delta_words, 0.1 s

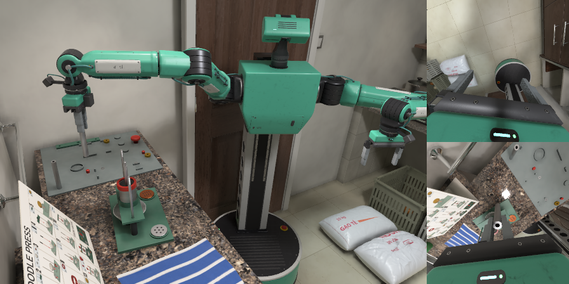R -408 476 958, -1 100 0, 3 0 100, 17. L 640 625 1045, 0 100 0, -100 0 -7, 110. Base. Camera 814, 2 47 88, 100 -3 0

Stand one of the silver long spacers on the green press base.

R right 42 up 13 near 32 ccw 5 close 17 L right 0 tipaway 0 B500500500
